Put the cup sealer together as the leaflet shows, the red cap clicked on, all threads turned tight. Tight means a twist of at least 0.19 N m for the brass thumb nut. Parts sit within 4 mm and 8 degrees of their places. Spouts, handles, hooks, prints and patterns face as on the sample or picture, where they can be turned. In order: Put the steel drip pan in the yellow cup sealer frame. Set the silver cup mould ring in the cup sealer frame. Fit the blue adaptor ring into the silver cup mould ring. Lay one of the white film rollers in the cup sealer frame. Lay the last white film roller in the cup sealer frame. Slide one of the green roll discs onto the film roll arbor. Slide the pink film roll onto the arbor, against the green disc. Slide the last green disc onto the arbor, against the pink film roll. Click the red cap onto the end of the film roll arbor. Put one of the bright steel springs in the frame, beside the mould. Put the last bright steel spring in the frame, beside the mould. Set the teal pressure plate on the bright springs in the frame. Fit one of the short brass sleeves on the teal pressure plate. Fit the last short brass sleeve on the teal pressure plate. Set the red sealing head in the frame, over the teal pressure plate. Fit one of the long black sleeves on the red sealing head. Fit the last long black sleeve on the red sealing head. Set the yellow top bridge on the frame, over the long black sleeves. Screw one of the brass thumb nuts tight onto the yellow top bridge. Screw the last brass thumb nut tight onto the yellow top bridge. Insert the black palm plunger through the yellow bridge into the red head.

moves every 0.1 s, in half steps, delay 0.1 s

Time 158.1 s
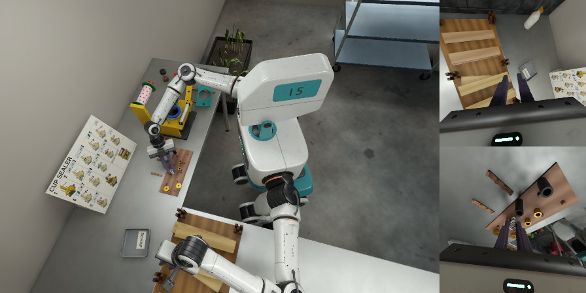C562 R410793367516587453594500533018e442710455 L433726257450586491418456536025e528700234

hold
hold
R500486500
R500470503
R498450515
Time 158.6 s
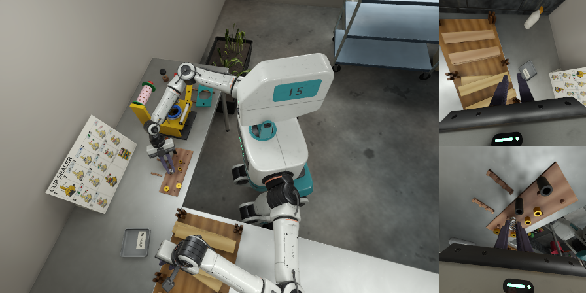C562 R410790367516587453594500533018e443709455 L433726257450586491418456536025e528700234

R497434532
R498424554499502499500
R497422568
R495422575
R495424575501502499500
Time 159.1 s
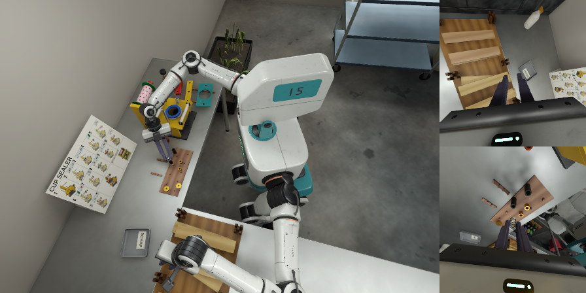C562 R409770382515587452595501531018e450702468 L433726257450586491418456536025e528700234

R495424575
R495424575501502499500e532474535
R494424573500502500500e531476531
R494424573500502500500e530480527
R495424575501502499500
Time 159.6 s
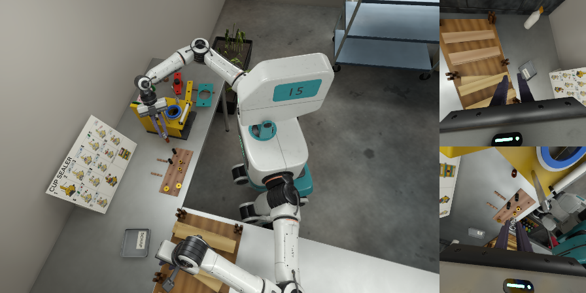C562 R408751401514587452596501529018e458696477 L433726257450586491418456536025e528700234

R495424575501502499500
R495424575
R495426572501502501500
R494438568
R495454559501502499500
